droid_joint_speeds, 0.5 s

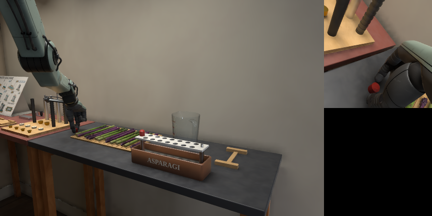R joints -44 36 38 -12 -36 18, 595 498 22, 2 1 -100, 83 55 3, 16, tips 19 32 149, 21 81 150, 8 52 89, -13 49 79. Torso joints 771. Base. Camera -129 -569 354, 80 56 -18, 57 -82 0

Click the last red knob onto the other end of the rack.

[0.00, 0.00, 0.00, 0.00, 0.00, 0.00, 0.98, 0.000, 0.017, 0.000, 0.001, -0.014, 0.000, 0.000, 0.000, 0.000, 0.000, 0.000, 0.000, 0.000, 0.000, 0.000, 0.000]
